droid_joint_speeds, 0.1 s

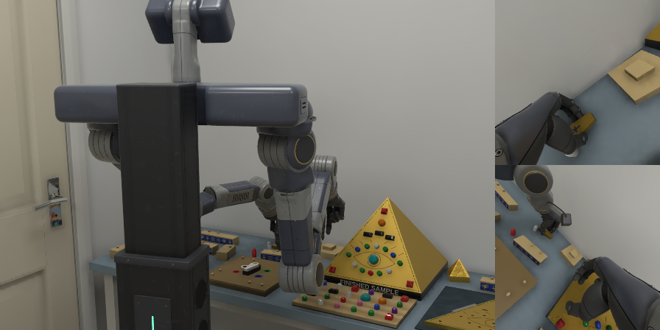R joints 30 11 -24 121 7 -93 -2, 442 -228 931, 0 0 -100, 100 0 0, 40, tips 15 19 125, 23 74 125, 7 74 125, -10 40 66, -21 39 60. L joints -21 49 -14 40 -2 -53 20, 648 -56 815, 0 0 -100, -97 24 0, 23, tips 15 -27 124, 24 -64 125, 6 -65 125, -10 -43 56, -22 -41 51. Torso joints 608. Base. Camera -1164 -520 1423, 94 30 -18, 30 -95 -2

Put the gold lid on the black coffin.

[0.00, 0.00, 0.00, 0.00, 0.00, 0.00, 0.00, 0.58, 0.000, 0.000, 0.000, 0.000, 0.000, 0.000, 0.000, 0.000, 0.000, 0.000, 0.000, 0.000, 0.000, 0.000, 0.000, 0.02, 0.01, 0.01, 0.17, 0.02, -0.18, -0.04, 0.91, 0.000, 0.000, 0.000, 0.000, 0.000, 0.000, 0.000, 0.000, 0.000, 0.000, 0.000, 0.000, 0.000, 0.000, 0.000, 0.000, 0.000, 0.000, 0.00]
